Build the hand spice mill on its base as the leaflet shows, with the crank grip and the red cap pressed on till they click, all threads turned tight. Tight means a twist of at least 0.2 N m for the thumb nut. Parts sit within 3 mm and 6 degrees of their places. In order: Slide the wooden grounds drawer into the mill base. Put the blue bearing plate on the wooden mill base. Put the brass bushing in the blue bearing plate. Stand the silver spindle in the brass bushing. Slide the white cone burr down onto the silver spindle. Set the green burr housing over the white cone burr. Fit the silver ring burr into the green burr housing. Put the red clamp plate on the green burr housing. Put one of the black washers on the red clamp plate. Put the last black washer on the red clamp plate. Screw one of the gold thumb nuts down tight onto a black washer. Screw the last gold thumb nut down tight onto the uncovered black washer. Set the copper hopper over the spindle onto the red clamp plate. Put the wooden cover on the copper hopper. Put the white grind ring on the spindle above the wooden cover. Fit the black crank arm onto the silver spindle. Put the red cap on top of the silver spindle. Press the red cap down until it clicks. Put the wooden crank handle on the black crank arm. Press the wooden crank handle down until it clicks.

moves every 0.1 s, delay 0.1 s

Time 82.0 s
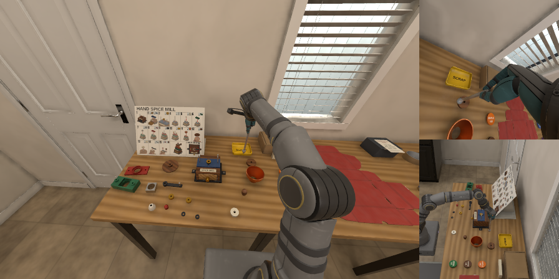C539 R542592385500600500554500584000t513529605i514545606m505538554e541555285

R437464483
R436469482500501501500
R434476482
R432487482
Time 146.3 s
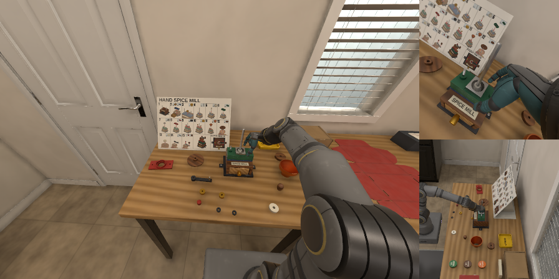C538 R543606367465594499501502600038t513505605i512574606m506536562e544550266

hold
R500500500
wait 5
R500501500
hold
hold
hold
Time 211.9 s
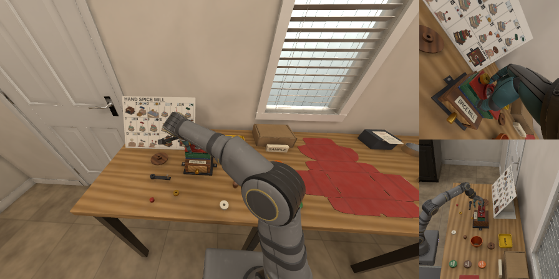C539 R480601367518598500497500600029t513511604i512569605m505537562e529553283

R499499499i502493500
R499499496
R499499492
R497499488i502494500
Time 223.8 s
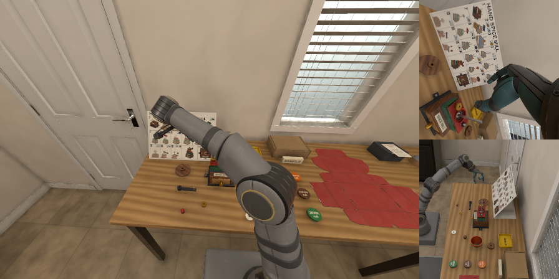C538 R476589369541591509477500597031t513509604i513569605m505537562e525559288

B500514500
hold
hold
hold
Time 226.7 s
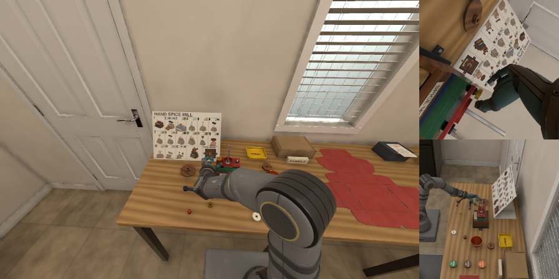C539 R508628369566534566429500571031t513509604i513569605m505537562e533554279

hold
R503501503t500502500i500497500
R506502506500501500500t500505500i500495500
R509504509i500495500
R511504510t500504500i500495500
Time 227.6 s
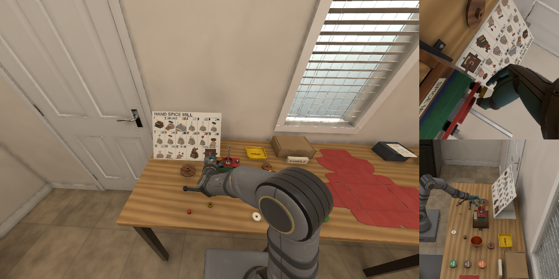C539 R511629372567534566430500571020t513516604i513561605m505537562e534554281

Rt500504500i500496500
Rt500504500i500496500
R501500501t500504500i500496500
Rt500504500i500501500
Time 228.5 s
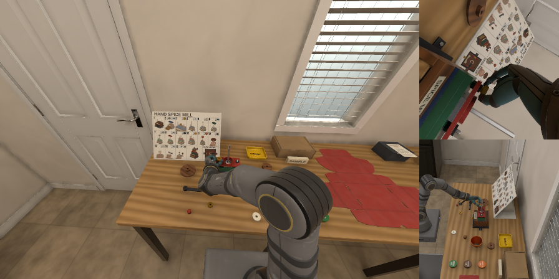C539 R512629373567534566430500571009t513524604i517554605m505537560e534554281

Rt506539478
R501499500500501500500m500500497
R501499501500505500500
R500499502500510500500
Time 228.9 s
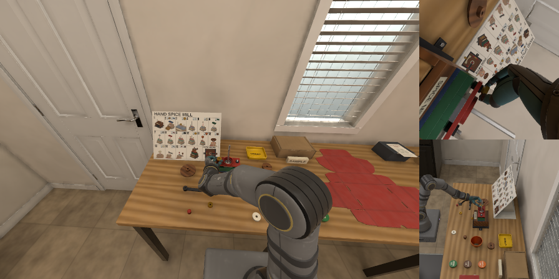C539 R512630373567534566430500571009t512524604i514554605m505537557e534554281

R499499503501516500500m500500498
R499499503501520500500
R499499503500523500500
R499499504500524500500t507539477i507463477m500501498
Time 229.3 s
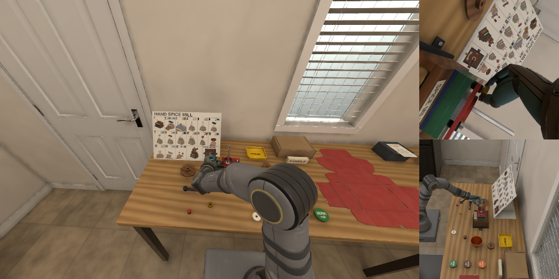C539 R512630374576534555441500581009t512524604i514554605m505537555e532556285

R499499503500524500500
R500499504500524500500
R500499504500524500500
R500499504500524500500
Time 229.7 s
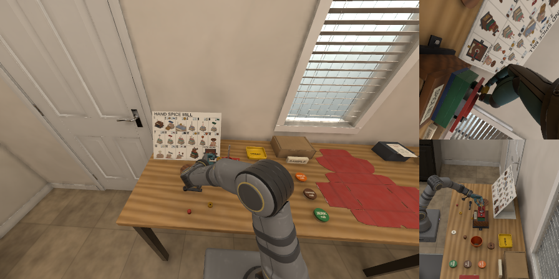C539 R512630374587534535463500593009t512524604i514554605m505538553e527561291

R500499504500524500500
R501499504500525500500
R501499504500525500500
R501499504500525500500
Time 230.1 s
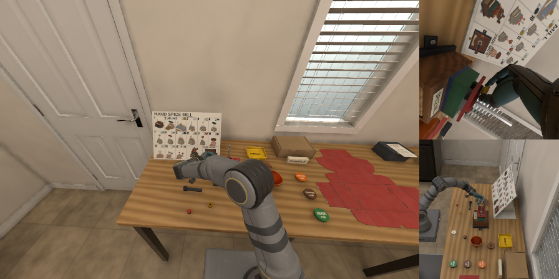C539 R512630374593534512487500599010t512524604i514554605m505538553e522567298

R501499504500524500500
R502499504501524500500
R502499503500522500500
R502499502500520500500
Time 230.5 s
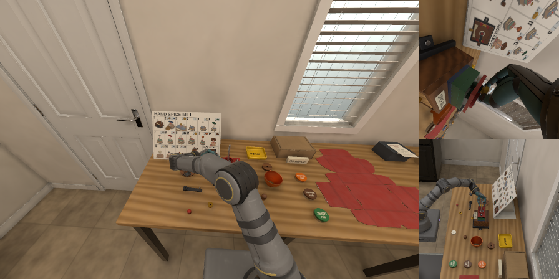C539 R512630374593534489512500599010t512523604i514554605m505538553e517575303

R502499502500515500500
R502500501500511500500
R502499501500507500500t508540477
hold
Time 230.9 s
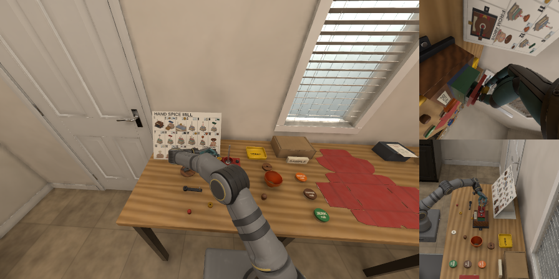C539 R512630374590535475527500596010t512523604i514554605m505538553e514582307

hold
hold
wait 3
Rt505523492i503479492
Rt499500500i500499500
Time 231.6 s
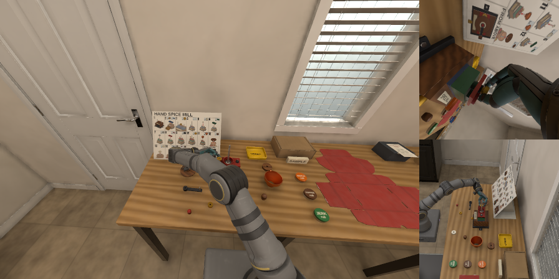C539 R512630374590534473529500596010t512523604i514554605m505538553e514584308

Rt500499500i499501500
Rt499499500i499502500
R501500499t500499500i499502500
Rt500499500i499502500
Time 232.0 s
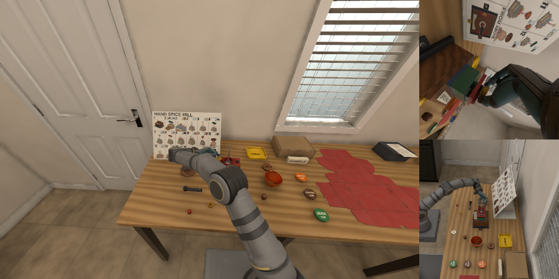C539 R512629374590534472530500596015t512520605i514557605m505538553e513584308

Rt500491499i499509500m500499503
Rt500493500i499510500m500500505
Rt500496500i499506500m500500505
Ri499500500m500500505
Ri500498500m500499504
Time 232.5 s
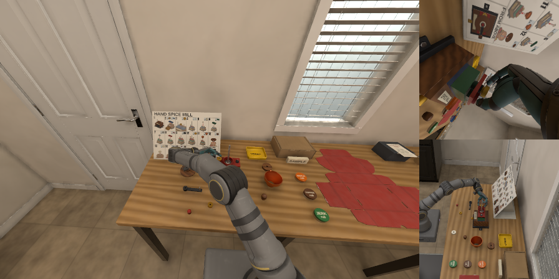C539 R512630374590534472530500596026t512514604i513566605m505537557e513584308

Rm500499503
Rm500500502
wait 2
R496497502t501495500i500506500
R491495503
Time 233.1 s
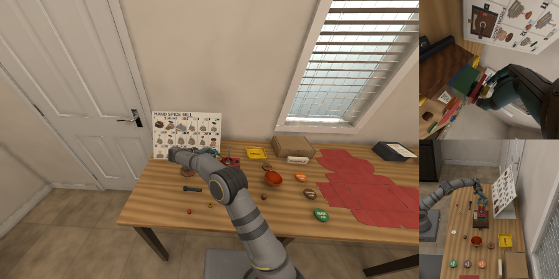C539 R512630374590534472530500596024t512514604i513564605m505537562e513584308

R487494503500495500500
R488495502500490500500t500498500
R490495499501483500500e507479491
R492496496501479500500
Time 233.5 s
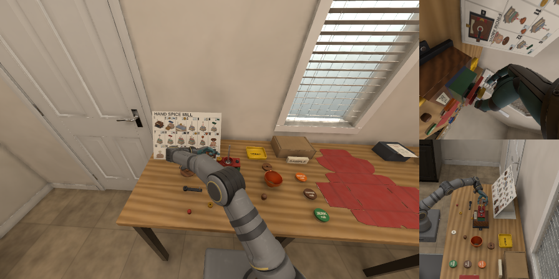C539 R509628375591534475526500596031t513509604i513570605m505537562e512585307

R494496493501476500500
R495497491500475500500
R497497489500475500500
R499498489499474500500
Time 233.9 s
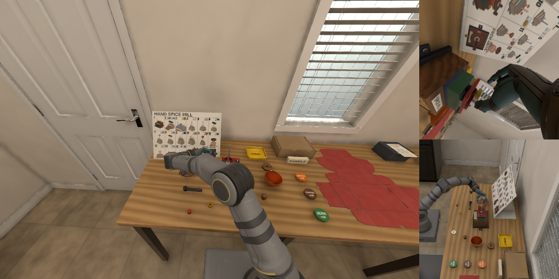C539 R506627374594534497504499600032t513509604i513570605m505537562e516575303

R500499488500474500500
R503500488500474500500
R505501490500475500500
R507501492499475500500
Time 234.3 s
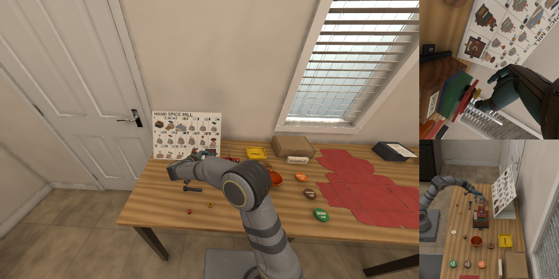C539 R506627372592534522477499597032t513509604i513570605m505537562e521566295

R508502495499476500500
R508502497499478500500
R507502498499484500500
hold
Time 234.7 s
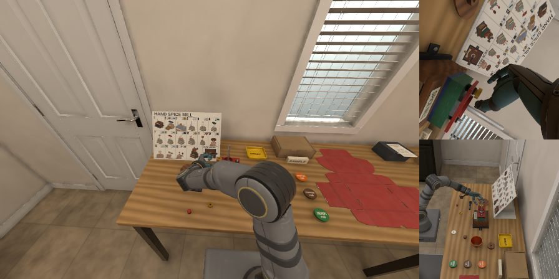C539 R507627371583534545453500588032t513509604i513570605m505537562e527559288

hold
R501500500500499501500
R501500501
hold
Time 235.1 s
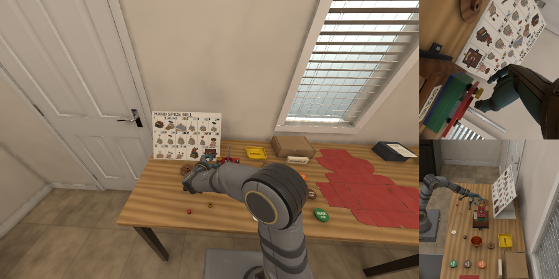C539 R508628371579534551446500584032t513509604i513570605m505537562e529557285

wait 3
R504501502t500506500i500495500
R506502503
R509504505i500495500
R510504506t500504500i500495500
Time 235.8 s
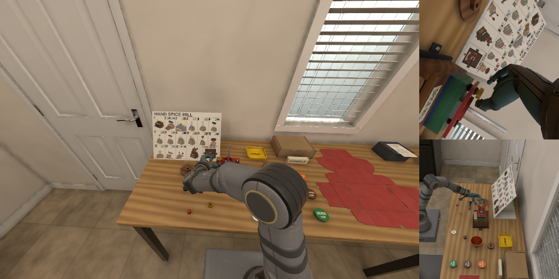C539 R508628371579534551446500584026t513513605i513566605m505537562e529557286

R510504506t500504500i500495500
R509503505t500504500i500495500
R506502504t500504500i500495500
Rt500504500i500495500
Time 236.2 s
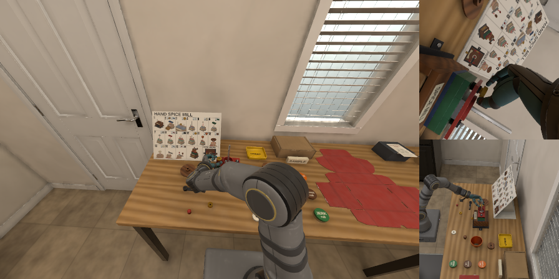C539 R511629373579534551446500584019t513517605i513561605m505537562e530557286

Rt500504500i500495500
R502500501t500504500i500495500
Rt500505500i500499500
Rt501515496i502485495m500500499
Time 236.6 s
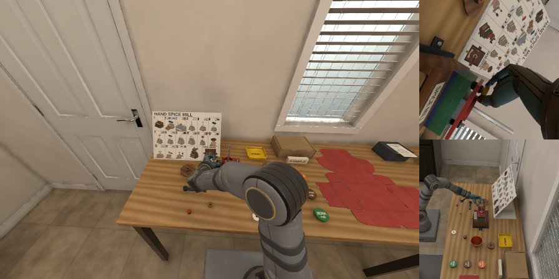C539 R512630373579534551446500584013t513521605i513556606m505537562e530557287

Rt503530487i505470486m500500497
Rt505540477i508461475
Ri508462476m500500497
Rt506540477i508461475m500500497
hold
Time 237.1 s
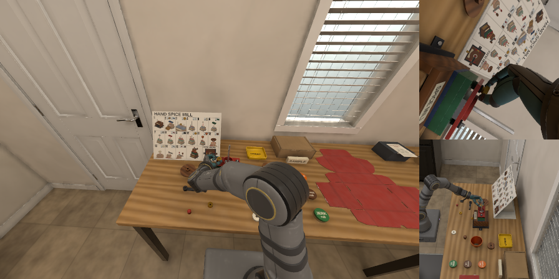C539 R512630374579534551446500584009t513524604i513554605m506537559e530557287

Rm500500497
R501499500500501500500
R500499501500505500500
R500499502500510500500m500500498
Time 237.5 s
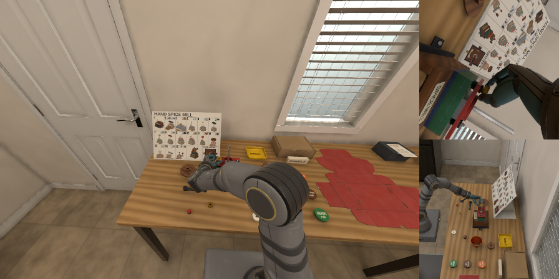C539 R512630373579534551446500584009t513524604i513554605m506537555e530557286

R500499503500517500500
R499499503500521500500
R500499504500524500500m500501499
R500500504500526500500
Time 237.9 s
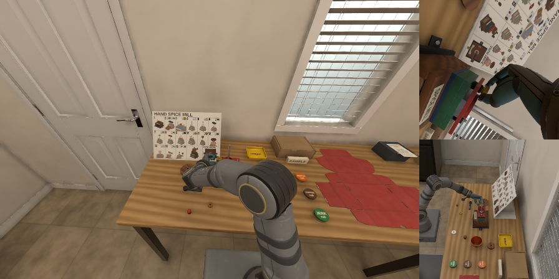C539 R512630374586534538459500591010t513523604i513554605m506537554e528560290

R500500504500526500500
R500500504500527500500
R501500504500526500500i508463477
R501499503499526500500
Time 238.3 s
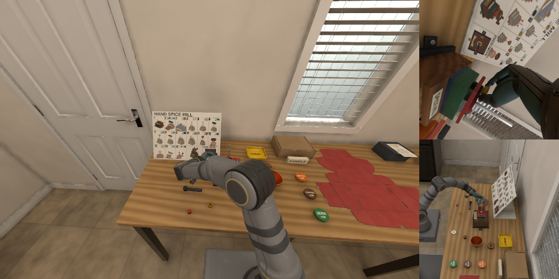C539 R512630374593534515484499599010t512523604i513553604m506538553e522566297

R501499503499526500500
R501500503499526500500
R502500503500524500500
R505500502500522499500
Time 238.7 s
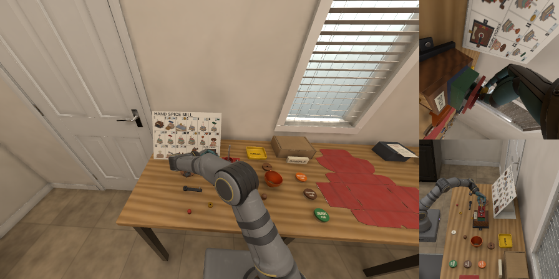C539 R511629374593535490510500599008t513525604i513553604m506538553e517574303

R506500501500516500500
R506500501500512499500
hold
R506500499
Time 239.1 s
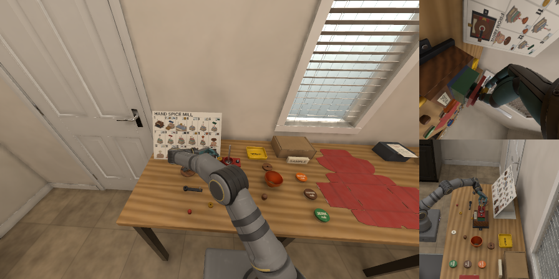C539 R511630374590534475527500596008t513525604i513552604m506538553e514582307

R506500499500502500500
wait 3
R502499499500500500500
hold
hold
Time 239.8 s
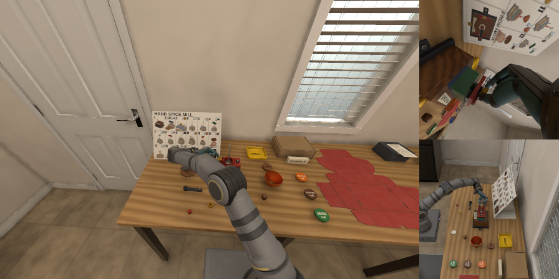C539 R511630374590534473528500596008t513525604i513552604m506538553e513584307

hold
R501499499500500500500
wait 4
R501499499
hold
hold
hold
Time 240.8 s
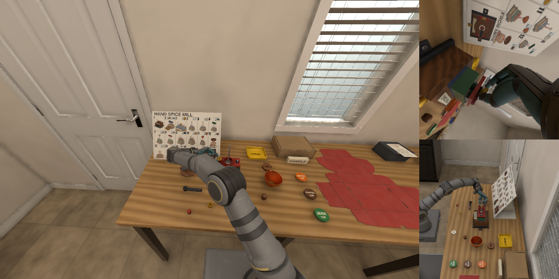C539 R510630374590535474528500596007t513525604i513552604m506538553e512584307

Rt504526489i504476489
Rt500503500i501495499
Rt498494501i500500499
Rt497493501i499501499
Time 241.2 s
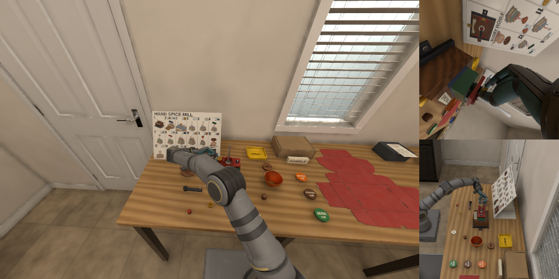C539 R510629374590535473528500596004t515529603i514553605m506538553e512585307

Rt498494500i500501499
R503500500t499495500i500502500
Rt499489501i500508501m500499503
Ri499512501m500500505
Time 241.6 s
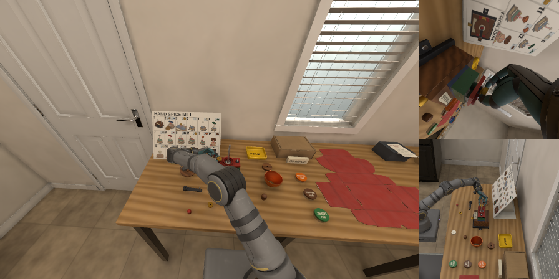C539 R510629374590535473528500596013t513522603i513556604m506538553e512585307

Rt500494501i500511501m500500505
Ri500503500m500500505
Ri500498500m500499504
Rm500499503
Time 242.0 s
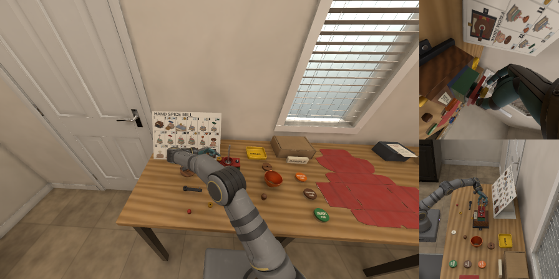C539 R510630375590534473528500596025t513514605i513566605m506537560e512585307

hold
hold
R496497501500501501500
R489494501501501502500m500500501
R475491499502500507500
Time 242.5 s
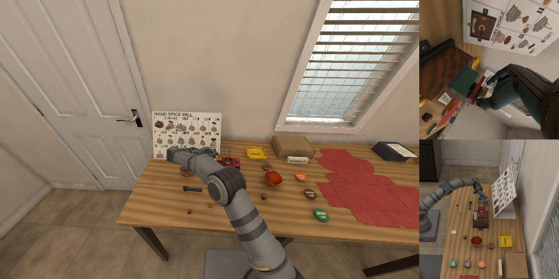C539 R510629375590535473529500596024t513514605i513564605m506536562e512585307

R463490496504498511500
R454489493504497516500
R451490492505497517500
R457491492504497516500
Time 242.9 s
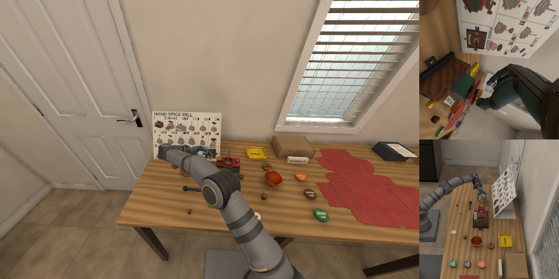C539 R499627374586545476527500596024t513514605i513564605m506536562e509587306

R467493494504498513500
R479495496502498508500
hold
hold
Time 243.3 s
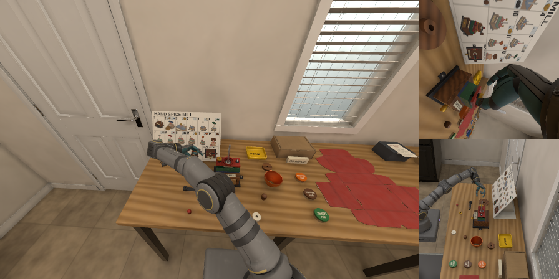C539 R488625372580557480525500597024t513514605i513564605m506536562e505588304

hold
hold
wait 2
B498497500
B490487500
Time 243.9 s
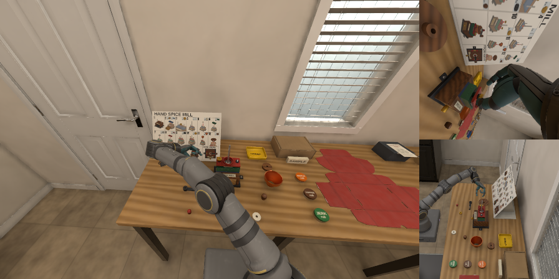C539 R487625372579557480524500597024t513514605i513564605m506536562e504588304

B480473500
B472461500
B468455500
B468456501
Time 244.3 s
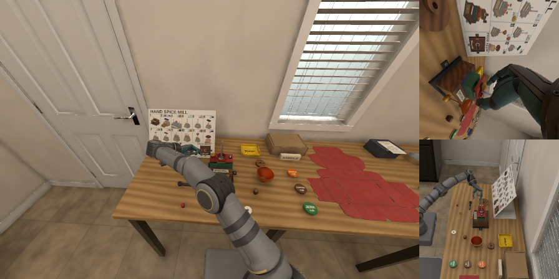C538 R491623370579557480524500597024t513514605i513564605m506536562e506586303

B471462501
B479473500
B490486500
hold
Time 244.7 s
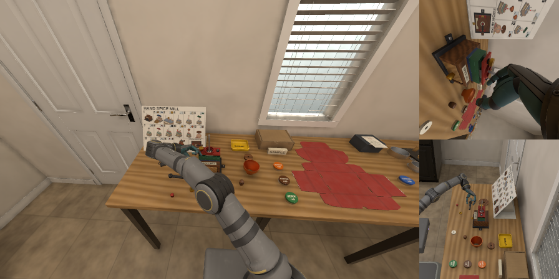C539 R488623369579558480525500597024t513514605i513564605m506536562e503587302

hold
hold
hold
hold
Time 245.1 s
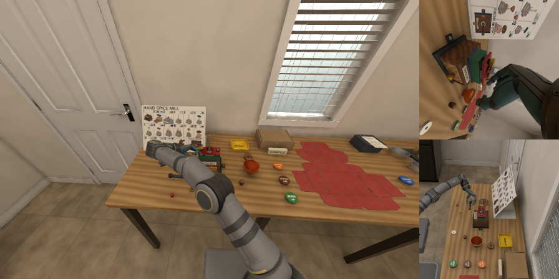C539 R484626374579557479526500597024t513514605i513564605m506536562e500589306

hold
hold
R500505495501499506500t500495500i500506500
R498511490503498512500t500493500i500507500
R497516484504496518500
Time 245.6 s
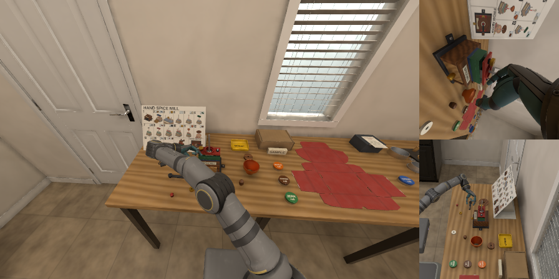C539 R487624369578559480524500597027t513512605i513567605m506536562e505586302

R495519480505496521500
R495520478505496523500
R495521477505496524500
R495521477504496524500
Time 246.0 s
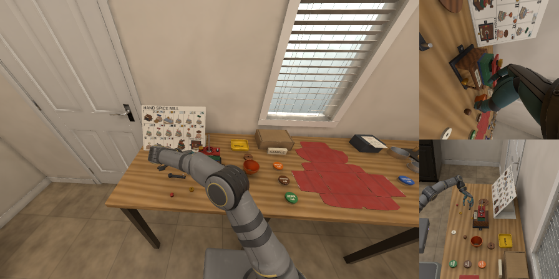C539 R485630364565575487520500598034t513508605i513571605m506536563e512575299

R495522477504495524500
R496522478503495524500
R496523479503495525500
R497524480503496525500
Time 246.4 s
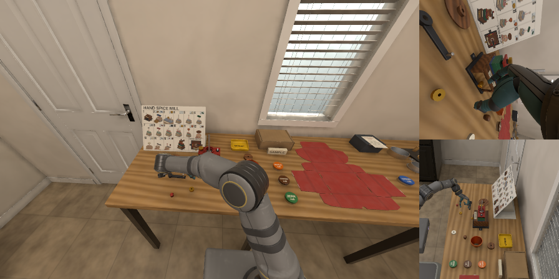C539 R483638357545589494515500599034t513508605i513571605m506536563e519565294

R497525481503496525500
R498527483502496524500
R499528485502496524500
R500527489501496522500
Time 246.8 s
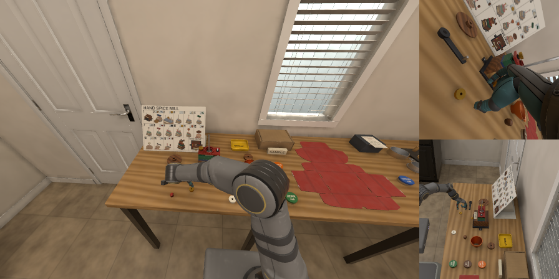C539 R481646352521598498510500599034t513507605i513571605m506536563e526559289

R501524492501496520500
R502517495500497514500
hold
R501504499
